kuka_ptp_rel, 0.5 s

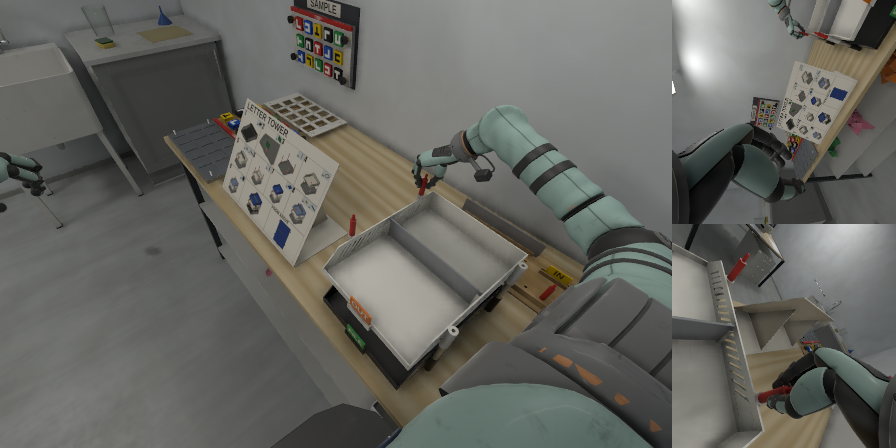R joints 1 66 15 87 109 -80 -23, 415 -540 214, 10 -10 -99, 84 54 3, 5, tips 13 29 105, 17 49 106, 4 45 106. L joints 69 59 -45 105 92 -66 -5, 550 130 397, 55 5 -84, -27 95 -12, 28, tips 12 -19 105, 18 -60 106, 3 -60 105. Torso joints 357. Base. Head -34 45. Camera 74 -46 668, 56 -39 -73, -56 -83 2

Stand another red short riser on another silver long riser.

R: PTP_REL {A1 -0.23, A2 0.31, A3 0.22, A4 0.43, A5 0.22, A6 -0.08, A7 0.40}
R: GRIP(5.0)
R: SET_thumb({thumb_x -0.5, thumb_y -8.3, thumb_z 2.2})
R: SET_index({index_x 0.4, index_y 4.7, index_z 1.3})
R: SET_middle({middle_x -0.6, middle_y 4.3, middle_z 0.2})
L: PTP_REL {A1 -0.04, A2 0.09, A3 0.04, A4 0.10, A5 0.01, A6 0.02, A7 0.02}
L: GRIP(28.0)
